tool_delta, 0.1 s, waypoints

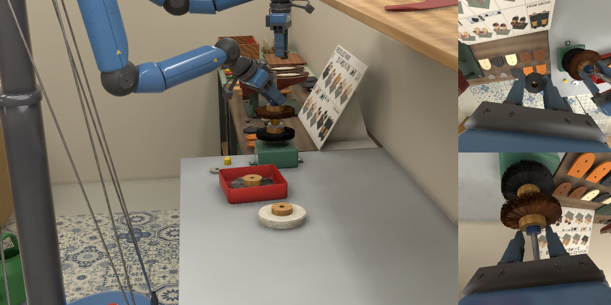R 120 481 1939, 61 71 35, -50 0 87, 44. L 151 374 2116, 0 100 0, -28 0 -96, 38. Base. Camera 682, -1 32 95, 100 4 0

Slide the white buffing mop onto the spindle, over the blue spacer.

R502499496500500500500 L500500500500501501491 B500500500
